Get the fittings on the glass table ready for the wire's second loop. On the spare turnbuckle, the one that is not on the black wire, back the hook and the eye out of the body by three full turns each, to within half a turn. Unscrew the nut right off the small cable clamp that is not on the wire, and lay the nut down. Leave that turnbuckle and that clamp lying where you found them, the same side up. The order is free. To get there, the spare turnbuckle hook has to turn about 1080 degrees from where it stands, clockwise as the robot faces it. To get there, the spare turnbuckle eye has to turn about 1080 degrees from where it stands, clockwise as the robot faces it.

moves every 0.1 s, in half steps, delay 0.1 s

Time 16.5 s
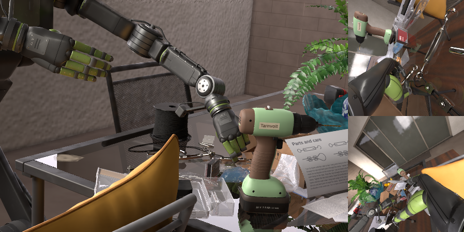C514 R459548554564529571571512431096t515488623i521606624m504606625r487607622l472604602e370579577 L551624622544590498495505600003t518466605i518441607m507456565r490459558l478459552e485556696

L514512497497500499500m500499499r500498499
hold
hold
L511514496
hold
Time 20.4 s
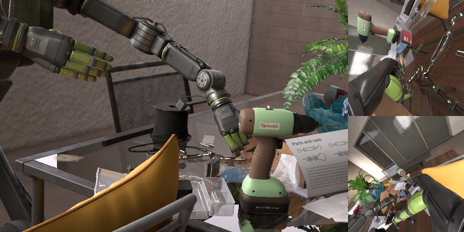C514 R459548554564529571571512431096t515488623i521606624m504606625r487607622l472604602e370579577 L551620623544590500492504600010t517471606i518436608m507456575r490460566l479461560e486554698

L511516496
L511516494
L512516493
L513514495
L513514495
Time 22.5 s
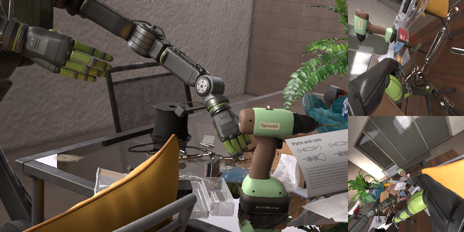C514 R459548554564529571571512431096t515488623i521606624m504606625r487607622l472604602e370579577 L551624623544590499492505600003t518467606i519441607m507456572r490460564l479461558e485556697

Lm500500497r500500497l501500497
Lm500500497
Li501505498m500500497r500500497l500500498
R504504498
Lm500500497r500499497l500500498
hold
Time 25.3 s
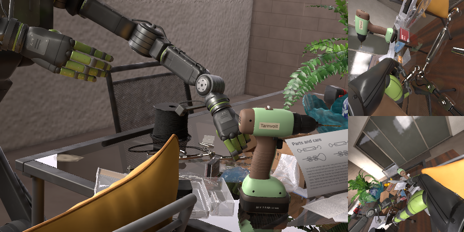C514 R459548555564529571571512431096t515488623i521606624m504606625r487607622l472604602e370579578 L551622623544590499492505600004t518467606i518442608m507455563r490457556l478458551e486556698

L511496496
hold
hold
hold
L511504496
L511500496
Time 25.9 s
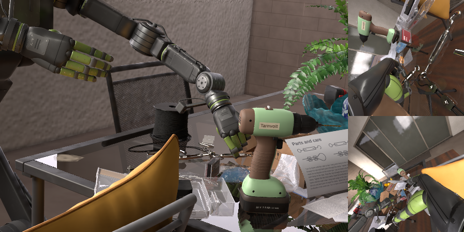C514 R459548554564529571571512431096t515488623i521606624m504606625r487607622l472604602e370579578 L551621623544590498492506599004t518467606i518442608m507455563r490457556l478458551e486555699

L511496496
L511492496
L511492494
L511492496
L510494497
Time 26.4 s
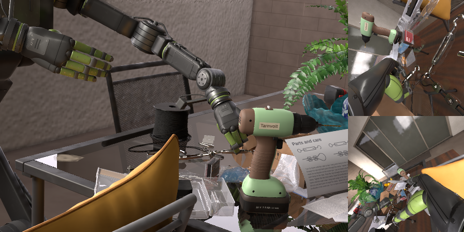C514 R459548555564529571571512431096t515488623i521606624m504606625r487607622l472604602e370579578 L551617623544590498492506599004t518467606i518442608m507455563r490457556l478458551e487554701

L510496497
hold
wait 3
Ri501500500r500492501l500499501
Ri502500500m501500500r500462496l502480507
Rm502500500r502437471l505448498
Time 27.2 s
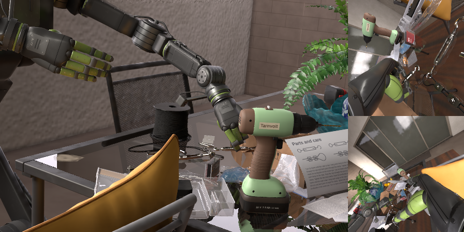C514 R459548555564529571571512431096t515488623i522605624m504606625r487602622l472603603e370579578 L551616623544590498492506599004t518467606i518442608m507455563r490457556l478458551e488553702

Ri502500500m502500500r502446450l507437471
Rr502473451l505458452
Rr501495472
Rl501500484
Rl501500498
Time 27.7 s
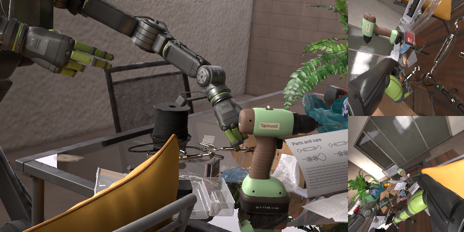C514 R459548555564529571571512431096t515488623i524605624m506606625r490540568l478538563e370579578 L551616623544590498492506599004t518467606i518442608m507455563r490457556l478458551e487553702

R502504499497496499500t500511501i500485501m500488500r500500499l500500497 L509498495
R502504499494490497500t500512501l500501497 L507486496
R501506502485480490500t500513501i500487500m500488500 L499464494500502504500
R503508505475470484500t500512500i500490500m500488500 L487442489502502512500
R502510508469462476500t500513500i500488500m500488500 L471428484504500520500
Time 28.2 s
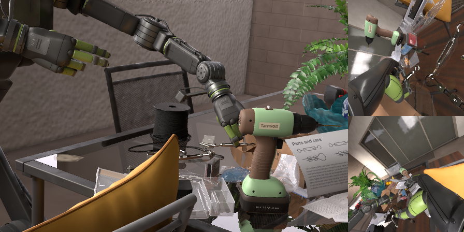C514 R459548556557532576579503439076t515501624i524589625m506593625r490540566l479539560e371578576 L550610622542591498493506600004t518467606i518442608m507455563r490457556l478458551e490549704

R502510508466460471500t500512500i500488500m500488500 L456428478505500527500e521448525
R503512510466462466500t500511500i500488500m500488500 L448434476508496527500
R503514514466464462500t500510500i500488500m500488500 L442440473511492524500
R502516517468468458500t500509500i500495500m500488500 L435444469511488519500
R502514517470472453500t500509500i500494500m500495500 L431446469510482515500
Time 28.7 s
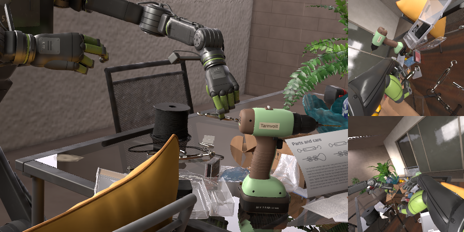C514 R458551560541542581589462475039t515518624i524570626m506574625r490540566l479539560e377574576 L534591617521598505488497599004t518467606i518442608m507455563r490457556l478458551e493538703

R503516519472478449500t500503500m500495500 L429450470507476510500
R505518522475484445500t500504500m500497500 L428454469505472504500
R509520525477490444500t500501499m500498499 L425458468500470500500
R511522528477494442500t501509498i499495499m500496498r500501498l500500499e499528532 L425460466495466498500e503470496
R514524534480500443500t500503499i500498499m500498499r500500499l501500500e486534533 L423462467488462495500
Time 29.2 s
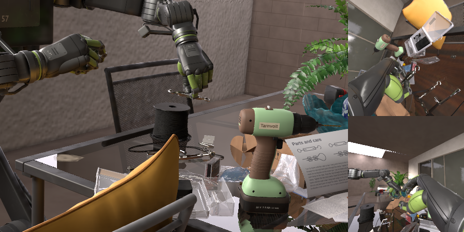C514 R459554567549539578560420503026t515525624i524566626m506567625r490540566l479539560e382577582 L513577609515598512464493593004t518467606i518442608m507455563r490457556l478458551e493531699

R519526540482506442500t500507499i499496499m500496499r500500498l500500499e479540537 L421466468483460493500
R529528546485512447500t501510498i499496499m500495499r500500497l501500497e479540541 L420470466478462494500
R541530550489514456500t500499501i500501501m500501501r500500501l500500501e484536543 L425476466477464496500
R543526550493510470500t499494502i501504501m500504502e487528534 L435484469482472496500
R534518534t499492502i501505501r500500502l500500502e484520516 L458494477
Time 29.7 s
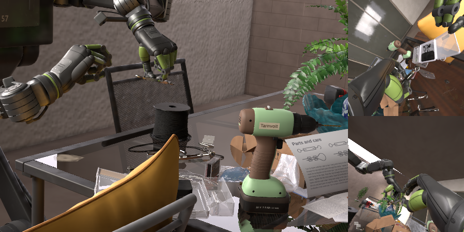C514 R466560579570521569518402513014t516533623i523562625m506563624r490540565l479539558e381584589 L491568600518598500435512575004t518467606i518442608m507455563r490457556l478458551e490530690

R522510515e483512507 L478498485498496501500
R511508503e482510505
R506506499 L500502496
hold
L502504499
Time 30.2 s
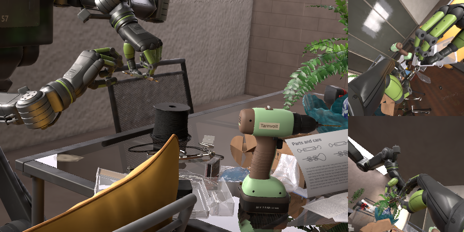C514 R470561583571520568515402513024t515528624i524566625m506567626r490540566l479539560e381584589 L487567598518598499432513572004t518467606i518442608m507455563r490457556l478458551e489530687

hold
hold
R506506494
R508508493
hold
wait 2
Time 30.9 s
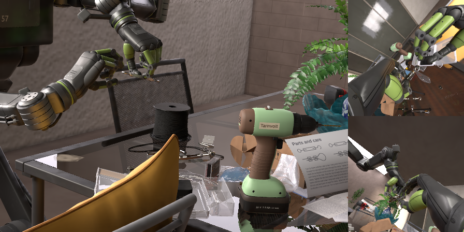C514 R470562582571520568515402513024t515528624i524566625m506567626r490540566l479539560e381583589 L487567598518598499432513572004t518467606i518442608m507455563r490457556l478458551e489530687

R505502504
R506500511e474518507
R512504514e476516506
R518508515e483512507
R520508512e490510510
R518508508e491510512
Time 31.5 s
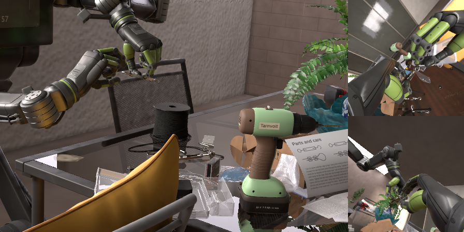C514 R472562586571520568515402513024t515528624i524566625m506567626r490540566l479539560e381584589 L487567598518598499432513572004t518467606i518442608m507455563r490457556l478458551e490530687

R515508508e490510510
R512506505
R508506502
hold
hold
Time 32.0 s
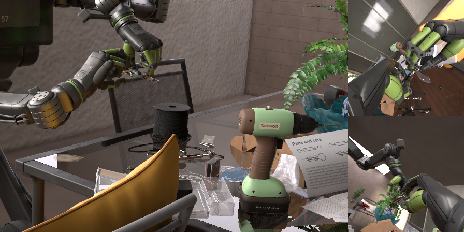C514 R475562588571520568515402513024t515528624i524566625m506567626r490540566l479539560e382584590 L487567598518598499432513572004t518467606i518442608m507455563r490457556l478458551e489530687

hold
Rt500506500i500495500m500494500
hold
Ri500494500m500494500
Rt500504500i500494500m500494500
Rt500504500i500494500m500494500
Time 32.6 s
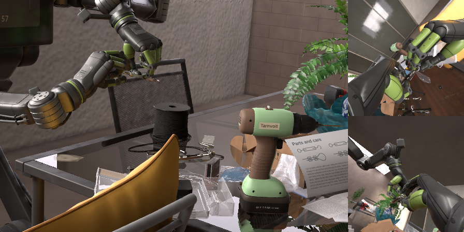C514 R474562588571520568515402513011t515534624i524560626m506559626r490540566l479539560e382584590 L487567598518598499432513572004t518467606i518442608m507455563r490457556l478458551e489530687

Rt500504500i500494500m500494500
R505504497t500504500i500494500m500494500
Rt500504500i500494500m500495500
Rt500501500i500497499m500499499
Rt501508497i498496498m500497497r500500499l500500499
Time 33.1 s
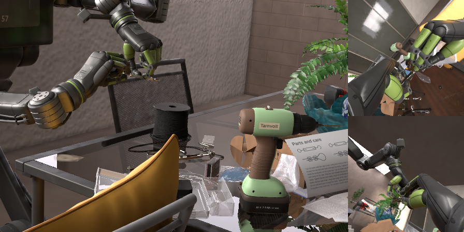C514 R475562588571520568515402513001t515537625i525553626m506552626r490540566l479539560e382584590 L487567598518598499432513572003t518467606i518442608m507455563r490457556l478458551e490530687

Rt502517493i497493496m500493495r500500497l500500497
Rt502520492m499492496l501500497
Rt502515494i499496497m499494497r500500497
Rt502511496i499491496m500498500r500500497l501501498
Rt502510497i498489496m500496499l501501498
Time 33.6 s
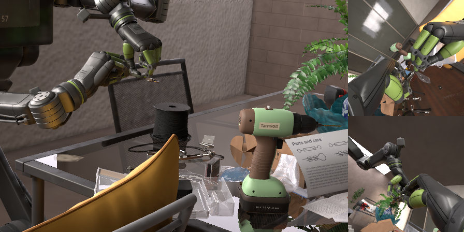C514 R475562588571520568515402513000t515544622i524552625m505547622r490540562l479539556e382584590 L486567598518598499433513573004t518467606i519442608m507455563r490457556l478458551e489530687

Rt502512495i497488495m500495498r500500497l500500498
Rt502515493i497490496r500500497l500500498
Rt502516493i497490496m500495497l500500498
Rr500501498l500501498
R503504496505502504500r500501498l500501498
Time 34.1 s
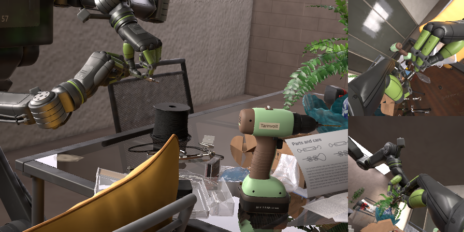C514 R475562588571520568515402513000t517544623i524552625m507546623r490540558l479540553e382584590 L486567598518598499433513573004t518467606i519442608m507455563r490457556l478458551e489530687

R503504496513504511500t501516493i497489495
R503504496523506522500r500501499l500501499e447526504 L504504498
R503504496533510532500 Lt499497498i501505497
R501506497543512541500r499501499
R501504497548512542500r499501499
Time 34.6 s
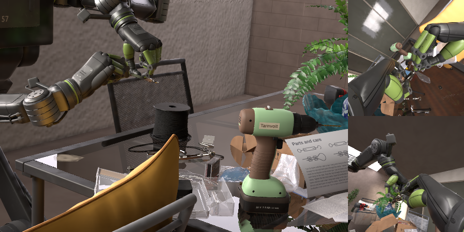C514 R475562588571521568538408489000t517544623i525551625m507546622r490541557l478542551e373589592 L487567598518598499432513573004t518467606i519442608m507455563r490457556l478458551e489530687

R501502497544512540500r499502499
R503502496536512533500
R503504496526508522500
R501504497513504511500
hold
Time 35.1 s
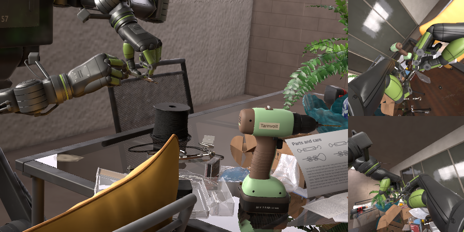C514 R475562588571520568557428461000t517544623i525551625m507546622r489543556l478542551e364590590 L487567598518598499432513572003t518467606i519442608m507455563r490457556l478458551e489530687

hold
hold
Lt499498499i500502499
Lt500501500i500501500
Lt500503500i500498500
Rt500513495i497491497m499497499 Lt500505502i500496500
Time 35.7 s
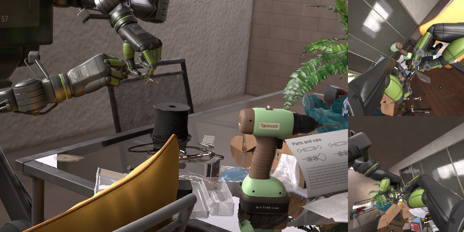C514 R475562588571520567557428461000t517544623i525551625m507545622r489543556l478542551e363590590 L487567598518598499432513572004t518468606i519442608m507455563r490457556l478458551e489530687

Rt499510496i497493497m499499499 Lt500509502i499489500m500501505r500501502l500500502
Ri497492497 Lt499506501m500502507r500502506l501502505
Rm499498499 Li499494500m500502508r500502504l501503505
Rt500511496m499497499 Lt499500498i499498500m499500506r500502506l501502505
Ri497491497 Lm499499505r500501505l500500503
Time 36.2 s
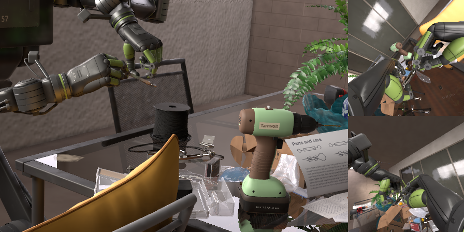C514 R475562588571520567557428461000t516544623i524551625m506546623r489543556l478542551e363590590 L487567598518598499432513572016t517475607i517431608m507457571r490459561l479461556e489530687

Rt500512495 Lt500500499l500500502
Ri497490496 Ll500500502
Rt501513495m500496498 Lr500500501
L504504498496500497500
L502504499493498495500
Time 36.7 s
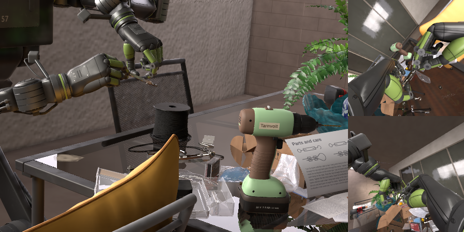C514 R475562588571520567557428461000t516544623i524551626m506546623r489543556l478542551e363590590 L487567598519598498432515572017t517475606i517431608m506456574r490460566l478461559e490530688

Rt501514494i497490496 L502504499484494488500
Rm500496498 L502504499475490479500
Rt501515494i497489496 L501506502467488473500
Rt501515493m499495497 L501506502459488467500
Rt501516493i497488495m499495497 L503508501454486466500e496536509
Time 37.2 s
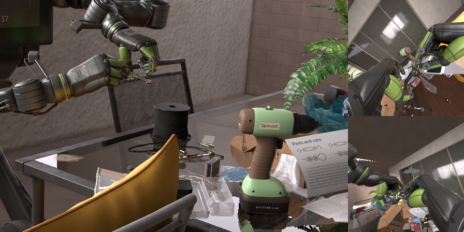C514 R475562588571520567557428461000t516545623i524552626m506545623r489543556l478542551e363590590 L487567598540589476433546559017t517475606i517431608m506456574r490460566l478461559e490537690

L502508499450486463500e490540499
Ri496488495m500495497 L501508497447486461500e484546491
L502508499446486459500e478550485
L502508499446486459500e474550478
L502510499448488460500
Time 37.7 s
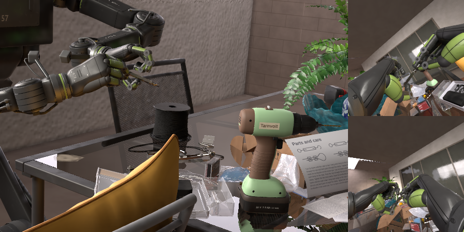C514 R475562588571520567557428461000t515546622i525551626m504545622r489543556l478542551e363590590 L488567597570549449453586518017t517475606i517431608m506456574r490460566l478461559e485549688

L503508496452490462500e464560481
L503506496456490465500e458568489
L503506496461492471500e459560492
L502506499471496477500e466548496
L504506498482496485500
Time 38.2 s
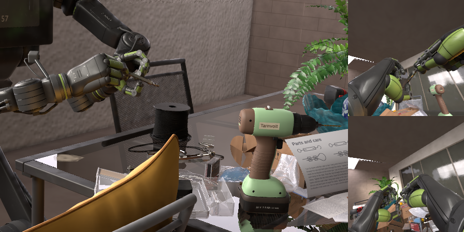C514 R475562588571520567557428461000t515546622i525551626m504545622r489543556l478542551e363590590 L488566597582505444480596480017t517475606i517431608m506456574r490460566l478461559e474565684

L504506498492498493500
hold
hold
hold
L503504496496504505500e501508511
L501506493490508507500
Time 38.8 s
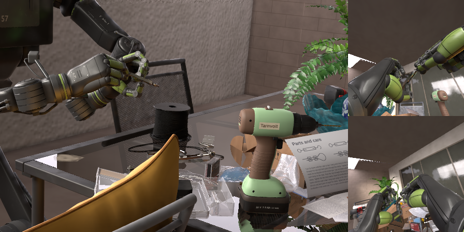C514 R475562588571520567557428461000t515546622i525551626m504545622r489543556l478542551e363590590 L488566597583501444483596476017t517475606i517431608m506456574r490460566l478461559e472567683

L500508491489510508500e495514512
L500506491489512508500e493514513
L501508493489512508500
L501508493489510508500
hold
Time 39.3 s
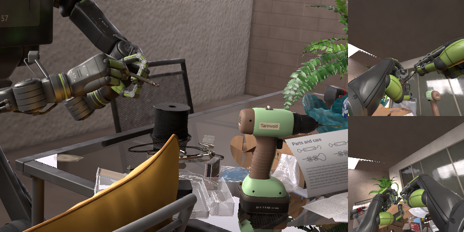C514 R475562588571520567557428461000t515546622i525551626m504545622r489543556l478542551e363590590 L488567595577501436473591468017t517475606i517431608m506456574r490460566l478461559e470570684

hold
hold
Lt501495500i501505500
hold
Li501505500
Lt500498500i500505500
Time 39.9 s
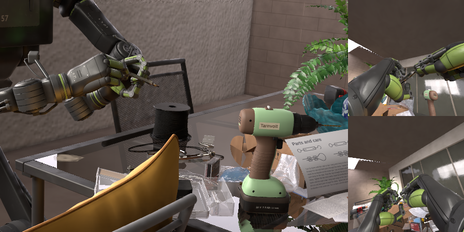C514 R475562588571520567557428461000t515546622i525551626m504545622r489543556l478542551e363590590 L487567594576501435471590467011t518471606i518435608m506456574r490460566l478461559e470570684

Li500505500
Lt500499500i500505500
Lt500497500i501505500
Lt500496500i501505500
Lt500496500i501505500
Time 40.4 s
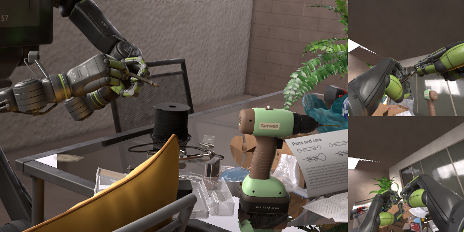C514 R475562588571520567557428461000t515546622i525551626m504545622r489543556l478542551e363590590 L487567594576501435471590467005t518468606i518442608m506456574r490460566l478461559e470570684

Lt500496500i500505500
Lt500497500i500505500
Lt500497500
Lt500500499i501503498
Lt501495496i502506495m500500498r500500498l501500498
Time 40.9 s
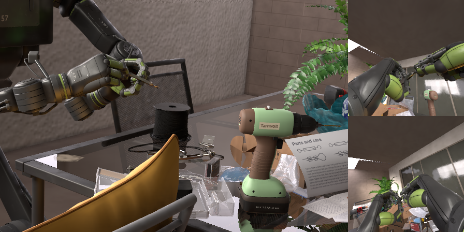C514 R475562588571520567557428461000t515546622i525551626m504545622r489543556l478542551e363590590 L487567594576501435471590467000t518464607i519446609m506457574r490460566l478461559e470570684

Lt501491494i502510493m500500497r500500497
Lt501490494l501500497
Lt501489494i501511493m500500497r500500497
Lm500500497r500500497l501500498
Lm500500497l500500498
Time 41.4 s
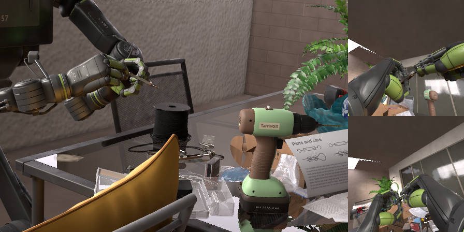C514 R475562588571520567557428461000t515546622i525551626m504545622r489543556l478542551e363590590 L487567594576501435471590467000t518464606i520447608m506456570r490460562l479460556e470570684

Lm501500497r500500497l500500498
hold
Lm500500497r500499497l500499498
hold
Lm500500497l500499498
Lm500499498r500499498l500499498
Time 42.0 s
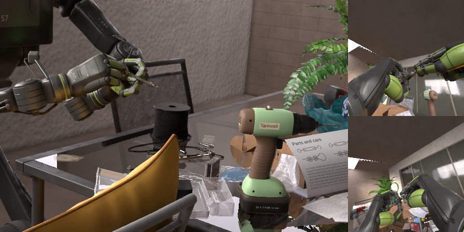C514 R475562588571520567557428461000t515546622i525551626m504545622r489543556l478542551e363590590 L487567594576501435471590467000t518464606i520447608m506456564r490459557l478459552e470570684

hold
hold
R507502496508494519500 Lm500499499r499498499
R509500495517488539500 L502502499504498498500e501508511
R507502496530494547500t502515493e450436404 L502502499504496495500e498512513
R505506497541502550500e447424406 L502502499504496495500
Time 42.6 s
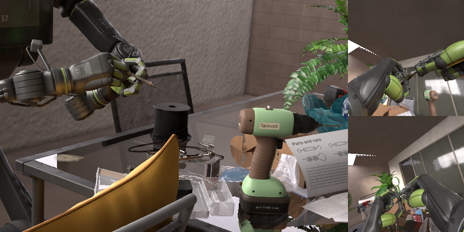C514 R475562588562527574574448457000t515546622i525551626m504545622r489543556l478542551e360582577 L487567595577501436472591469000t518464606i519447608m506455562r490457556l478459551e470572685

R505506497548504551500 L502500499504496495500
R504506495550506550500 L501500502507494496500
R504508495553506551500 L501500502507494496500
R504510495557506555500 L503500501506494494500
R506510494569506565500e494430460 L503500501508494493500
